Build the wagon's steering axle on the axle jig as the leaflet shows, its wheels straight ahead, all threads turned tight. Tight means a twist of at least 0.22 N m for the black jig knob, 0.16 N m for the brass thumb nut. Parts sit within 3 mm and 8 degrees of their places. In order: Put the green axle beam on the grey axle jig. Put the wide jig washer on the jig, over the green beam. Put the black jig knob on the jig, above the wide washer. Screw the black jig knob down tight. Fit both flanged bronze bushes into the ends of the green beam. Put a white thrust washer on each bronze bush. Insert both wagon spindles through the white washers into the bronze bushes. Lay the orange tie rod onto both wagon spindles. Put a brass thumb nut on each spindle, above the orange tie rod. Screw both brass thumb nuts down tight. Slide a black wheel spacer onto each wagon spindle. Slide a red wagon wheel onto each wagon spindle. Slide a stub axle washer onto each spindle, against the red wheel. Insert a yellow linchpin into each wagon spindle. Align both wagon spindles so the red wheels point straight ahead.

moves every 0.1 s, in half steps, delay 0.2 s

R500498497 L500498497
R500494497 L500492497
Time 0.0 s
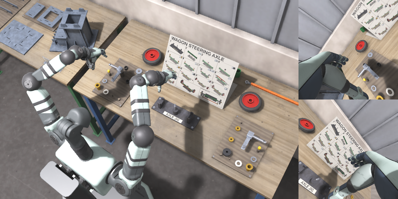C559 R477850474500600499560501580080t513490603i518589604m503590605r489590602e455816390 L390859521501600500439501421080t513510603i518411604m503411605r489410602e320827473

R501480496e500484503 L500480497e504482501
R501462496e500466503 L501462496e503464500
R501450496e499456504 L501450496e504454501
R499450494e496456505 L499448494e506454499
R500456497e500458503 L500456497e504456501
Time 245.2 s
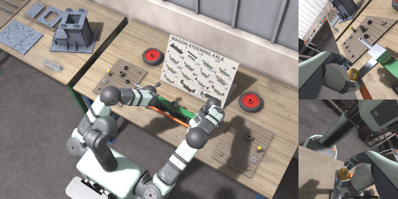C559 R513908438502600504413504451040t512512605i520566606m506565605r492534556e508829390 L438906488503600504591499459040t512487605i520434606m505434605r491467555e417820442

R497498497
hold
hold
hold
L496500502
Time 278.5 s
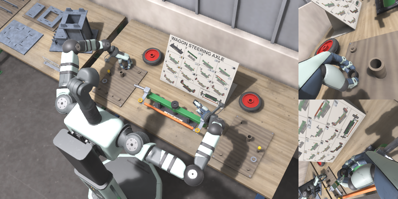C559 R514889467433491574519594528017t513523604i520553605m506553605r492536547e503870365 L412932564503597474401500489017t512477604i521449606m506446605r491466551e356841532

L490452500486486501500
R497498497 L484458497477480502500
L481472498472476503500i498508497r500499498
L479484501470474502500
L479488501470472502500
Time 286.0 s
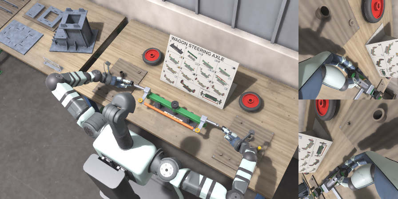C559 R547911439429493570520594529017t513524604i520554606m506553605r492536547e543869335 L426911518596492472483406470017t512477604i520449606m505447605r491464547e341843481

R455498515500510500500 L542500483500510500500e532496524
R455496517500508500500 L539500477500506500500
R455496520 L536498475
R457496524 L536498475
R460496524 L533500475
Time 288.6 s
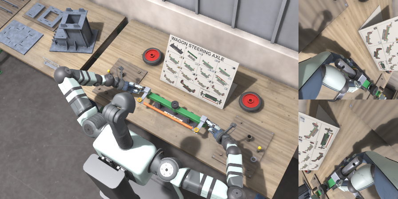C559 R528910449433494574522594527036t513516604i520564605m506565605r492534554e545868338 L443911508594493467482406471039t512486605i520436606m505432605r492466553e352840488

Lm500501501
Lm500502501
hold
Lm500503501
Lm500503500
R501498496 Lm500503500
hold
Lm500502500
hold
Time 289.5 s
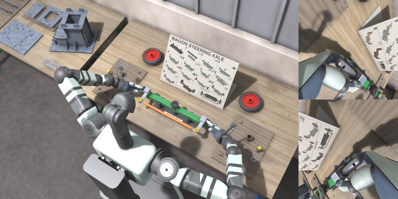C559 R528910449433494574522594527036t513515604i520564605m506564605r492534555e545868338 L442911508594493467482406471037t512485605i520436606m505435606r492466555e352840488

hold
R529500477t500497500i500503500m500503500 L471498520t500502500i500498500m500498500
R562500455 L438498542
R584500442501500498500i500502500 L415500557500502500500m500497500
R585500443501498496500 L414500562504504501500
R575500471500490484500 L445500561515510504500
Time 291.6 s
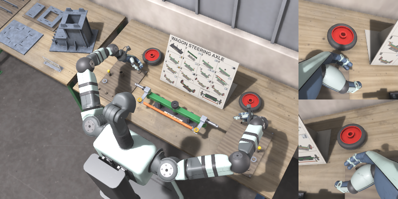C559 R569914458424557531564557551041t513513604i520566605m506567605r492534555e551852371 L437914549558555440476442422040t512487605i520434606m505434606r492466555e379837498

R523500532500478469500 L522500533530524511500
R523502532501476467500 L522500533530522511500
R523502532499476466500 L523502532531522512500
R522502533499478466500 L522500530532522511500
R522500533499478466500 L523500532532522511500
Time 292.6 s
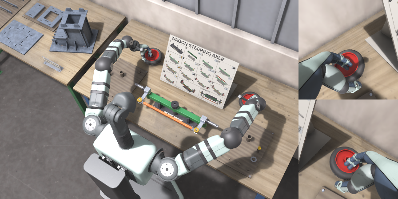C559 R583916476463593505560520578041t513513604i520566605m506567605r492534555e545847396 L447916568520592467451480415040t512487605i520434606m505434606r492466555e402842500

R520504532499478466500 L521504528530522511500
R519508531499478466500 L520506529531522512500
R517512527498480470500 L520512526530520511500
R515516523500484474500 L518516520524518509500
R510512513500490484500 L510512510515512504500
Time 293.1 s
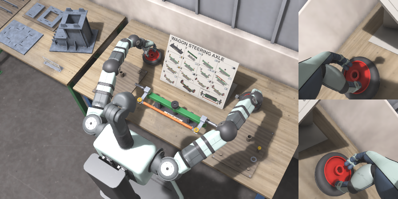C559 R589918484491600501546504589041t513513604i520566605m506567605r492534555e542849405 L453918578504600491435496424040t512487605i520434606m505434606r492466555e410848500

hold
hold
hold
L498498496
hold
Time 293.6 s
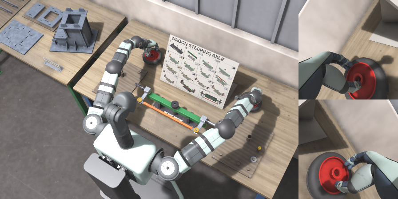C559 R592921487500600500540500591041t513513604i520566605m506567605r492534555e541851409 L455920581501600500430500428040t512487605i520434606m505434606r492466555e413852500

R497500497
hold
hold
hold
R490512500 L490512497500498500500
R486524504 L484528495
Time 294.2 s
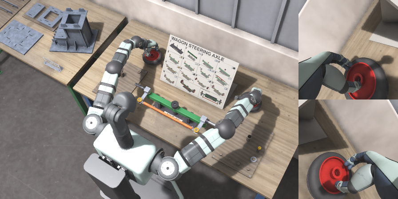C559 R592921487500600500541500591041t513513604i520566605m506567605r492534555e541851409 L455920581501600500430500428040t512487605i520434606m505434606r492466555e413852500

R487528503500498500500 L485534496502498501500
R494522501 L493526497
R497514497 L498512496
hold
hold
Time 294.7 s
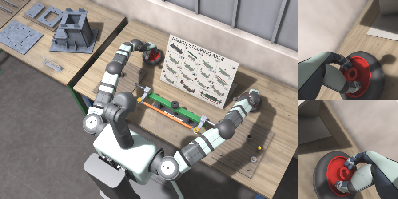C559 R590927488500600500540500592041t513513604i520566605m506567605r492534555e541854410 L452927581500600500431500427040t512487605i520434606m505434606r492466555e412854500

hold
hold
hold
L499498494
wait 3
Rt500504500i500497500m500496500 L498498496t500496500i500504500m500504500
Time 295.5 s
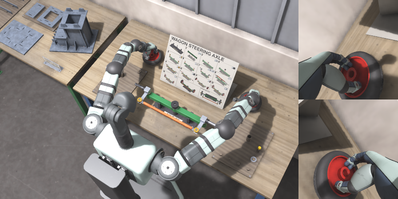C559 R590927488500600500540500592041t513513604i520566605m506567605r492534555e541854410 L453927580500600501431500427040t512487605i520434606m505434606r492466555e413854500

Rt500505500i500495500m500495500 Lt500494500i500506500m500505500
Rt500505500m500495500 Lm500506500
Rt500504500i500495500m500495500 Lt500495500i500506500m500506500
Rt500504500i500495500m500495500 Lt500495500i500507500m500506500
Ri500495500m500495500 Lt500495500i500507500m500506500
Rt500504500i500495500m499500500 Lt500495499i500502499m500500499
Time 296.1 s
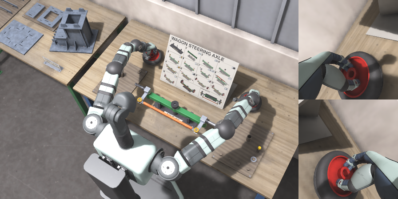C559 R590927488500600500540500592030t513518604i520561605m506561605r492534555e541854410 L453927580500600501431500427027t512481605i520441606m505440606r492466555e413853500

Rt500504500i500501500m500501500 Lt501490497i499506498m500505498
Rt500501500i500499500m500498500 Lt502480494i499510497m499510496r500500498
Rt501509498i499494499m500493498r500500499 Lt503473490i498515495m499515494
Rt502518494i498487497m499488496r500500498 Li498515495r500500497
Ri498488497 Li498515495
Rt502518495r500500498 Lm500513495r500500498
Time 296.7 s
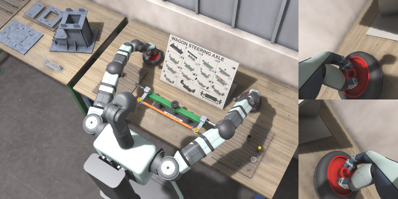C559 R590927488500600500540500592025t513521604i520559606m505559606r492534555e541854410 L453927580500600500431500427022t512478604i520444606m505443605r492466554e413853500

Rm500490497r500500498 Lr500500498
Rr500500498
Rr500500498 Lr500500498
hold
R498494496t501518494r500500498 L498494496r500499498
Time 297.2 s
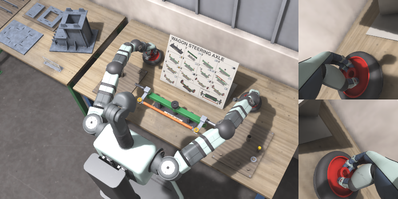C559 R590927488500600500540500592022t513522604i520557605m504557605r492534552e541854410 L453927580500600500431500427021t512478604i521444605m505443605r492466551e413853500

R498488496 L498488496
R498480496 L498480496
R498468496t502521493i499488496m500489496r500501498 L498468496r500499498
R494454492502502504500t502523492i499487496m500488495 L495454491497498497500
R487442484501508511500t502525490i498486495m500487494 L490442481490494497500
R482446475499514520500r499501499 L483446473481488495500
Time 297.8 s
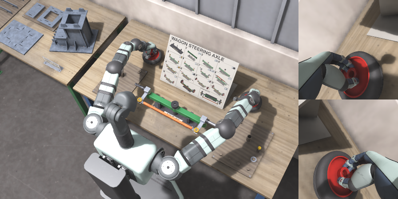C559 R590925488500600500540500592022t513522604i520557605m505557606r492534549e541852409 L453924581500600500431500427021t512478604i521444605m505443605r492465548e413851500

R478462467499518527500m500487495 L478462467474482494500
R475482461498520532500 L473480463468478492500
R476490460496522533500 L473488463466478491500
R474492459496522533500e512506482 L473492460466478491500
R473492460496522533500 L470492460468478492500
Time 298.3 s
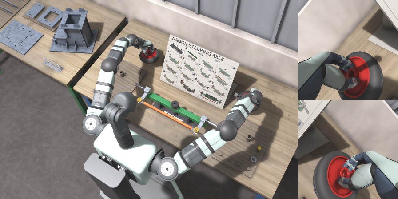C559 R585915482481598500550510586021t512522604i520556605m504557605r491536547e542845404 L449915574506598482440489420021t512478604i521444605m505443605r491464547e408843499

R473492457498522534500 L473492460469478490500
R473492457497522536500 L473492460469478490500
R474494459497520536500 L473494460466478491500
R473494460496520533500 L472494462466478491500t505474490i496515495r500499500
R472494459496522533500 L470496460466478491500
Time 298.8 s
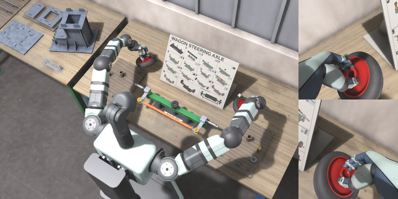C559 R578914472452588503560530574021t512523604i520556605m504557605r491536547e546845395 L443914563521588457455470416021t512478604i521445605m505443605r491464547e399839499

R473494457496522533500 L470494460468478492500
R473496457498522534500 L472494459468478492500
R473496457498522534500 L474494459469478490500
R473496457497522536500 L472496459466478491500
R472494459498520534500 L472496459466478491500
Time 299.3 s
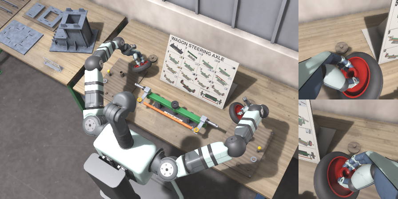C559 R571913462429570513561551561021t512523604i520556605m504557606r491536547e549847385 L437913553538569439468448421021t513478604i519444605m505443605r491463547e389837499

R472496459496520533500 L472496459466478491500
R472496459496522533500 L473496460469478490500t502474490
R471496456497522536500 L472496459469478490500
R471496456498522534500 L473496457466478491500
R471498456498522534500 L473496457466478491500
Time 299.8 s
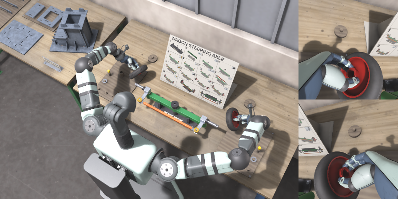C559 R564912452415546526553571547021t511523604i520556605m504558606r491536547e551851372 L432912542557545431477429434021t513477604i519444606m505443605r491463547e376837497

R470496458498522534500 L473496457466478491500
R470496458497520536500 L471496456468478492500
R469496459496520533500 L471496456469480490500
R469496459496522533500 L473496457468480489500
R469496459498522534500t504524491m500485494r500501499 L474496456466478491500e454514481
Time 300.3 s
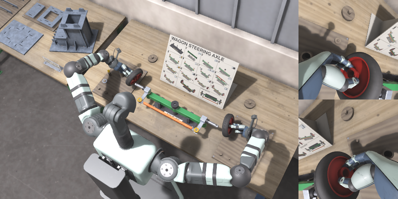C559 R557911442412519542536586536021t511523604i520557605m504558606r491536547e550858356 L426911532573519435481413454021t512477604i519444606m505443605r491463547e362839493

R475496467499516527500 L479496465475482493500
R487496481499508514500 L490498481488492496500
L497498495
hold
hold
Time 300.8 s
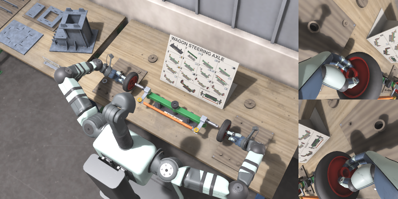C559 R551910434417500556519594529021t512523604i520557605m504558606r491537546e547864343 L421910523583499444480406472021t512477604i519444606m505443605r491463547e351842489

L498496496500500500500
hold
R497496495
hold
Lt502475490i499516495
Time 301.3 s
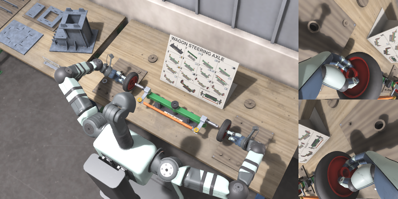C559 R551910434417500556519594528021t512523604i520557605m504558606r491537546e547864344 L421911523583499444480406472021t512477604i519444606m505443605r491463547e351842489

hold
hold
R492496504502502501500 L505498494498496496500
R487496510502504501500 L510498490497494495500
R483496512502504501500 L513498487498494496500
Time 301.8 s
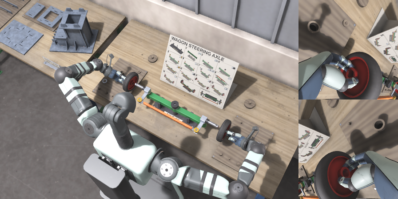C559 R551910434417500556519594528021t512523604i520557605m504558606r491537546e547865343 L421911523583499444481406472021t511477604i521444606m505442605r491463547e351842489

R481496513502504501500 L514496486500496497500
R481496510 L514496486498498499500
R482496509 L513498487
L508498491
R494498501 Lt505476491m500515494
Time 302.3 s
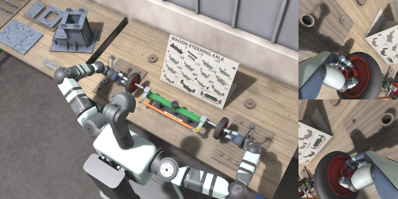C559 R547910438419499558519594529021t512523604i520557605m504558605r491537546e547865342 L425911521585496448479406473021t511477604i521444606m505442605r491463547e350842488

hold
hold
hold
hold
R500498500
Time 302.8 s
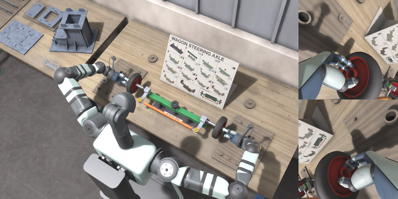C559 R546910439419499558519594529021t512523604i520557605m504558605r491537546e547865342 L426911520585496448479406473021t511477604i521444606m505442605r491463547e351842489

hold
hold
hold
R487496507500502497500 L512496489502500501500t505476491i497517495
R472496516500504497500 L526496480
R462496521 L536496472
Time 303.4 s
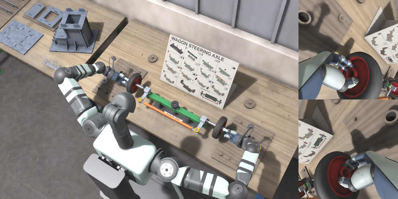C559 R546910439419499558519594528021t512523604i520557605m504558605r491537546e547865343 L426911520585496448479406473021t511477604i521444606m505442605r491463547e351842489

R461496523 L536498472
R464496522 L531498474500498500500
R468496518 L527496476
R480498509 L517496485
hold
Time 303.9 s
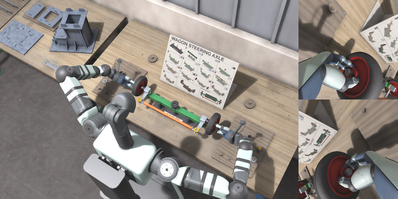C559 R537910445419500559521594528021t512523604i520557605m504558605r491537546e547865343 L435911514585497448480406472021t513477604i521444606m505442605r491463547e354840489

R496496499500500500500
hold
hold
R498496499 L498496496
R501496496 L496496499
hold
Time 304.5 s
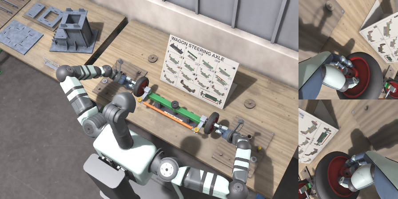C559 R536910445420500559521594528021t512523604i520557605m504557605r491537546e547865344 L436910514586498448481406472021t513477604i521444606m505443605r491463547e354839489

hold
L497498497i497517493m500514495
hold
R500498497
hold
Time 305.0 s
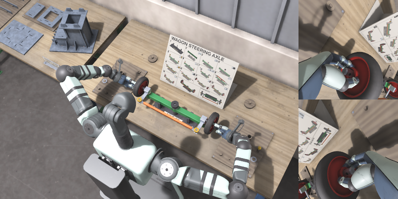C559 R536910445419500559521594528021t512523604i520557605m504558605r491537546e547865344 L436910514585497448480406472021t513477604i521444606m505442605r491463547e354839489

hold
L497498500
hold
hold
Rt502523492i498485496
hold
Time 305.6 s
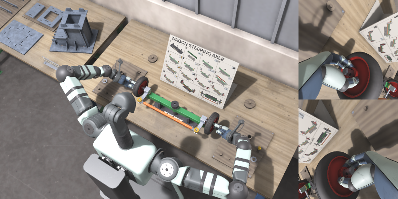C559 R536910445420500559521594528021t512523604i520557605m504557605r491537546e547865344 L436911514585497448480406472021t513477604i521444605m506442605r491463547e354839489

R498498499t501512497i499492498m501492497 Lt501487496i498509497m500507498
Rt501500500i500500499m500499500 Lt500499500i500500501m500501500
Rt501500500i500501500m500501500 Lt500501500i500499500m500499500
Rt501500500i500501500
Rt500499500m500501500 Lt501500500i500500499m500500499
Ri500500499 Lt501501500i500499500m500499500
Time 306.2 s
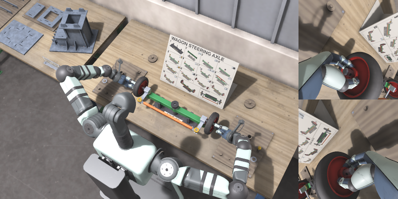C559 R536910445419500559521594528025t512521604i520558605m504559606r491537546e547865344 L436911514585497448480406472024t512479604i521442606m506441606r491463547e354839490

Rt500495500i500504500m500504500 Lt501505500i500495500m500496500
Rt500491500i500509499m500508499r500499504 Lt500509500i499491500m500491500r500501504
Ri500509500m501509499r501497505 Li499492499m500490499
Ri500504500m501504499r500499505 Li499496500m500494500r500501504
Rm501500500r500499505 Lt500502500i500499500m499500500r500501504
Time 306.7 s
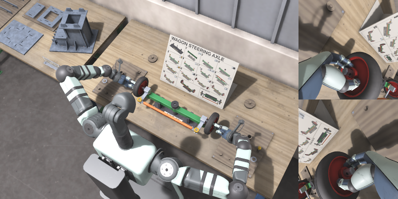C559 R536910445420500559521594528033t512518604i520563605m504564606r491536547e547865344 L436910514585497448480406472033t513483604i521437606m506436605r491464547e354839490

Rr500500504 Lm500503500r500501504
R500500497 L497500497m500503500r500501504
R503500497 L494500501
R505498494r500500501 L492498504
R508498491 L488498506
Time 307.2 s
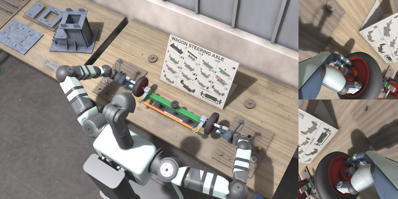C559 R536910445420500559521594528042t512512604i520567605m505567605r491534554e547865344 L436910514585497448480406472042t513488604i520433606m505433605r492466554e354839490

R512498489 L485498506
R517498485 L481498510
R521498484 L479498514
R522498482 L475498515
R522498482 L473498514
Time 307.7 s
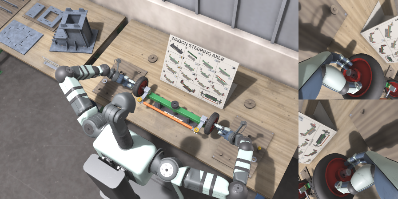C559 R539910443420500559521594528042t512512604i520567605m505567605r491534555e547865343 L433911516585497448480406472042t513488604i520433606m506433605r492466555e353840489

R521500484 L476498514
R514498489 L484500507
R506498492 L492500504
hold
hold
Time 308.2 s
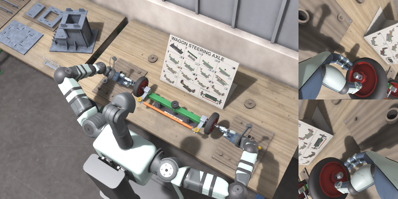C559 R545910439420500559521594528042t512512604i520567605m505567605r491534555e546865342 L427911520585497448480406472042t513488604i520433606m506433605r492466555e351841488

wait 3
Lt500502501i499497501m499504499
Lt500509501i497490501m499515491
Lt500517500i495483499m499526476
Lt500519498i495482497m500526464
Lt500515498i495487497m501514469
Lm501505480
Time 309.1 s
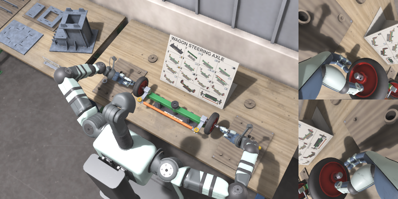C559 R545910439420500559521594528042t512512604i520567605m505567605r491534555e546865342 L427911520585497448480406472047t513496605i518424607m504448596r492466555e351841488

hold
Lm500501496
hold
Rt501499501i500502501m500498500
Rt500493501i498508501m499487494
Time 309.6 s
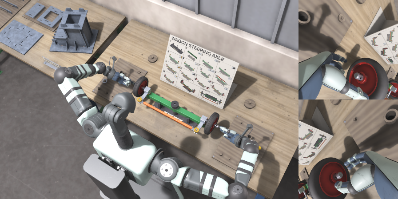C559 R545910439420500559521594528042t512512604i520567605m505567605r491534555e546865342 L427911520585497448480406472061t513511603i513411604m505464563r492466555e351841488

Rt500485501i495516500m499476480
Rt500481499i495519498m500473465
Rt501484498i495515498m501482464
Rm501492479
Rt500496499i498502499
Rm500500496
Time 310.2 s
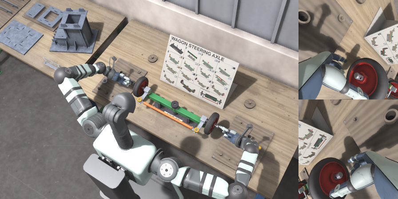C559 R545910439420500559521594528056t512494605i515587605m505538573r491534555e546865342 L427911520585497448480406472061t513511603i513411604m505464562r492466555e351841488

Ri499499500 Lt500499500i500504501
R516500487502496494500t500504501i500497501 L481498510506506499500t500496501i500510499
R541502469504490488500t500507501i500494499 L456500526513512500500t500493501i500513495
R550504464508482484500t500509498i500492494 L448502532520518498500t500491498i500512490
R541504469512476479500t500511492i500490489 L457504527525524495500t500489493i500510488
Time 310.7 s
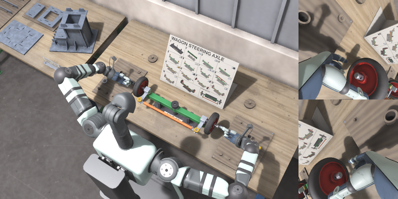C559 R546910438419501559522593529057t513491604i513584605m505537562r491534555e546865342 L426911521585498447480406471057t513509603i513415604m505464562r492466555e351841489

R529506477513472474500t500511488i500491487 L468504520528528494500t500489489i500509492
R524504481514470473500t500510488i500491491 L473504514529528496500t500489488i500504496
R520504482514472473500t500505493i500497495 L476502511531528497500t500492495
R517504483514472473500t500504496i500497498 L480502509532528495500t500490499i501510498m500500499r500500499
R517504483514472473500t499500500 L480502509531528494500t499501499i500502500m500499500r500501500
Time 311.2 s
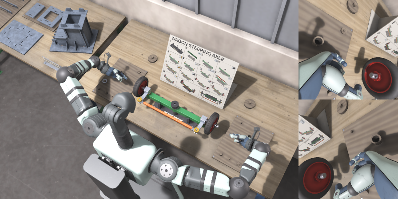C559 R556912431410512541531584544033t513507594i513569593m505537562r491534555e548862348 L415912527572509431470415456032t513493595i513432592m505464562r492466555e353844491

R515504484516472474500t500507500i501491498m500500499r500500499 L480502509528526494500t500500497m500500501
R515504484516472474500t500501500i500499501m500500501r500499500 L480502509529526496500t500503498i499496501m500500501r500500501
R514504483514472473500t500503499i500497500m500500501 L481504508529528496500t501499498
R514504483514472473500t500499499i499504501m500500501r500500501 L481502508529528496500i500499500
R513504484513472474500 L479502506529528496500
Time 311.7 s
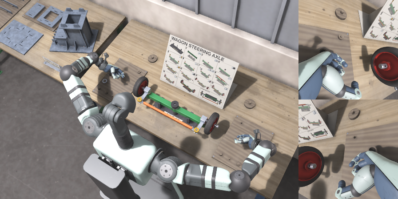C559 R561914426407530521536569563024t513513591i514562590m505537562r491534555e550858353 L409914530555528421454431444027t513489591i513435592m505463563r492467555e357844493

R514504486513472474500e504492524 L479502506529526496500t500499500
R515504484514472473500i500501500 L479504506529526496500
R514504483516472474500 L479502506529528496500
R514502483516472474500 L479502506529528496500
R514502483514472473500 L479502506529528496500
